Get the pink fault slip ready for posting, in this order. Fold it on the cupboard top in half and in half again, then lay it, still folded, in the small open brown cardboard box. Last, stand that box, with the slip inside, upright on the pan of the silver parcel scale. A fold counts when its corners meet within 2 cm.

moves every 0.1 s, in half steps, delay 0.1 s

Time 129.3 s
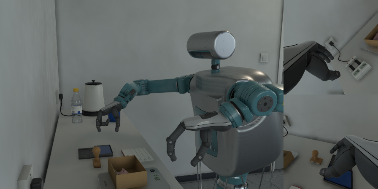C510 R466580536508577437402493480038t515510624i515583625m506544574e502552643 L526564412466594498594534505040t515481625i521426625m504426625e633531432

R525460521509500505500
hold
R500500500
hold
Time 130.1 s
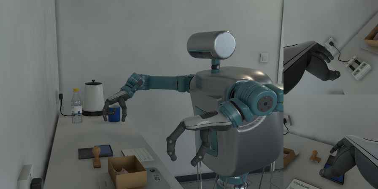C510 R472575536506582443403492479040t515510624i515584625m506544574e500547640 L526564412466594498594534505040t515481625i521426625m504426625e633531432

R515548419503500497500
R514548422502500496500
R513548423502500496500
R514550422502498496500e497520420
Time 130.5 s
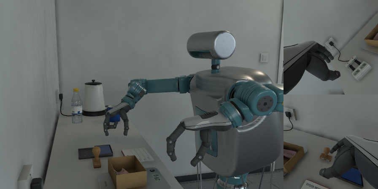C510 R475584521509583445402496478040t515510624i515584625m506544574e497551627 L526564412466594498594534505040t515481625i521426625m504426625e633531432

R514548422503498497500
R514546425503500497500
R513542430502500496500
R510530446
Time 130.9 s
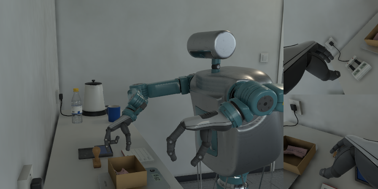C510 R478596503512584447403500477040t515510624i515584625m506544574e498557606 L526564412466594498594534505040t515481625i521426625m504426625e633531432

R509520460
R508516468e506504467
R507512471
R504506476 L500500500
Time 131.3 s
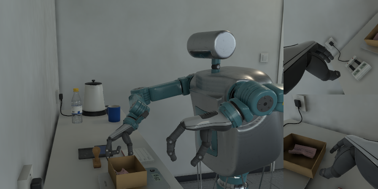C510 R480600494513584447403500477040t515510624i515584625m506544574e500559598 L526564412466594498594534505040t515481625i521426625m504426625e633531432

R505502481
R505500483
R505500483
R503500485
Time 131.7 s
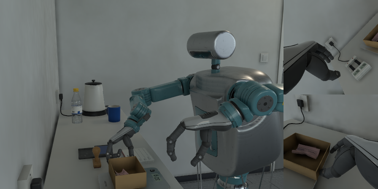C510 R481601490513584447403500477040t515510624i515584625m506544574e501559595 L526564412466594498594534505040t515481625i521426625m504426625e633531432

R503498485
R502498490
hold
R500500500
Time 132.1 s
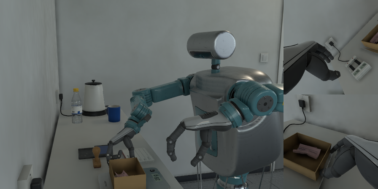C510 R482601487512584447403500477040t515510624i515584625m506544574e502559592 L526564412466594498594534505040t515481625i521426625m504426625e633531432

hold
R498500504
R496492521
R493480539
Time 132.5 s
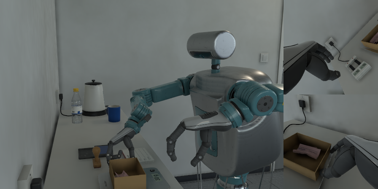C510 R482600488512584447403500477040t515510624i515584625m506544574e501559594 L526564412466594498594534505040t515481625i521426625m504426625e633531432

R496460552503500503500e482472548
R502444557504500505500e482460551
R506432559505500506500e484456551
R509426559505500506500e487454551
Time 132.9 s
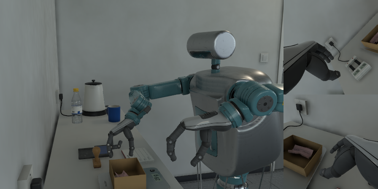C510 R481593497511585448403498477040t515510624i515584625m506544574e498555602 L526564412466594498594534505040t515481625i521426625m504426625e633531432

R510422561505500506500e492450550
R510422561505500506500e495450548
R511422558505500506500e498450545
R510430554505500506500
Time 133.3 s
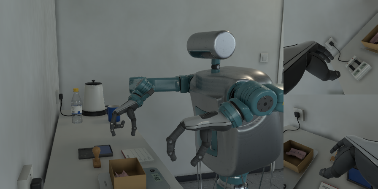C510 R483576511506587450403494477040t515510624i515584625m506544574e496544613 L526564412466594498594534505040t515481625i521426625m504426625e633531432

R506456533504500505500
R503484513
hold
hold
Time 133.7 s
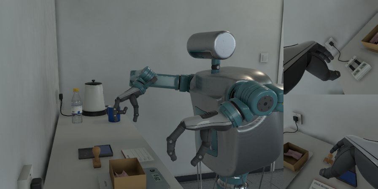C510 R484567518503588452403491477040t515510624i515584625m506544574e497538619 L526564412466594498594534505040t515481625i521426625m504426625e633531432

hold
hold
hold
hold
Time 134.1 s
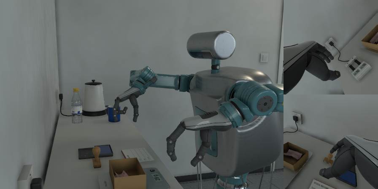C510 R484567518503588453403491477040t515510624i515584625m506544574e497538619 L526564412466594498594534505040t515481625i521426625m504426625e633531432

hold
hold
hold
hold
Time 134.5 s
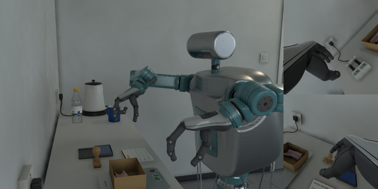C510 R484567518503588453403491477040t515510624i515584625m506544574e497538619 L526564412466594498594534505040t515481625i521426625m504426625e633531432

done
